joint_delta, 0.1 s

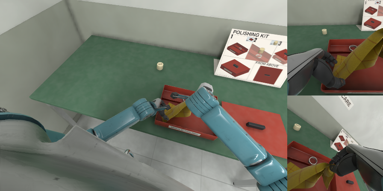R joints 42 10 -63 99 -8 -93 71, 498 -34 197, 22 -4 -97, 96 -19 23, 0, tips 14 40 123, 24 52 126, 6 59 124. L joints 5 13 -30 100 0 -58 80, 442 81 67, 14 -58 -80, -84 -49 21, 56, tips 15 -11 124, 21 -82 126, 4 -82 125. Torso joints 448. Base. Camera 94 34 676, 52 27 -81, 46 -89 0

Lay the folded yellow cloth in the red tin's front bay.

R500500500500500500500499t501506498i498493497m500499499 L502492497486493509501500t500499500i500500499m500500500 B500500500
